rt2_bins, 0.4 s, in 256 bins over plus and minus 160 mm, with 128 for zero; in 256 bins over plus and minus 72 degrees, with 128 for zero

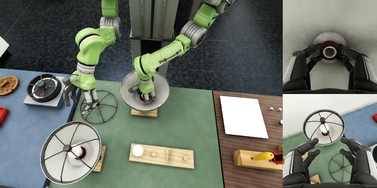R 479 -246 340, 62 -25 -74, -38 -93 0, 57, tips 18 -37 146, 18 36 147, -18 36 147, -18 -36 147. L 302 -1 159, 0 0 -100, -77 -64 0, 38, tips 19 27 146, 18 -27 146, -18 -28 146, -18 27 146. Base. Camera 697 40 890, -48 -7 -88, -12 99 -2

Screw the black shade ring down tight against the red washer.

0 128 128 128 128 128 128 138 128 128 128 128 128 128 128 128 128 128 128 128 127 128 128 128 128 172 146 128 132 128 128 121 128 128 123 128 128 132 128 128 128 128
